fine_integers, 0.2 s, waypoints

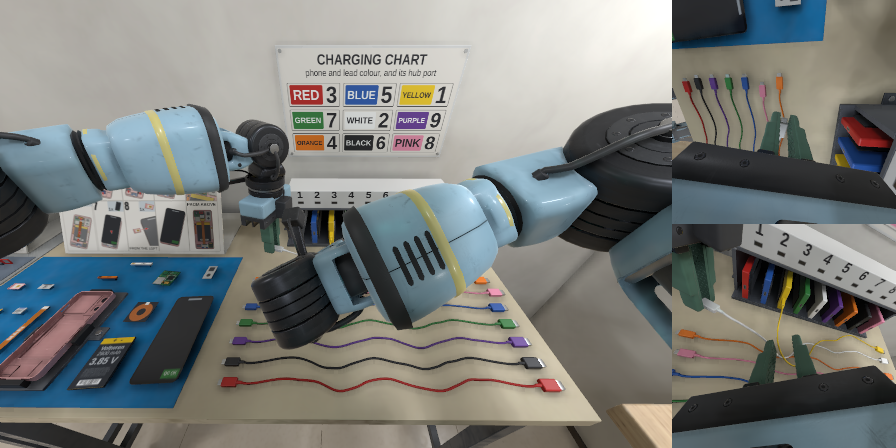R 522 17 110, 81 -11 -57, 22 -85 48, 24. L 574 138 98, -13 6 -99, 96 -26 -14, 12. Base. Head 0 37. Camera 217 0 425, 80 0 -61, 0 -100 0
52166,1700,10970,24432,6095,12224,2369,57429,13769,9845,-23933,-18333,962,1175,0,0,0,-1,6505

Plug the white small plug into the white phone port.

50923,1821,11384,22924,7570,12345,2369,57350,10458,10731,-24840,-16061,1348,0,21,10,2,0,6500
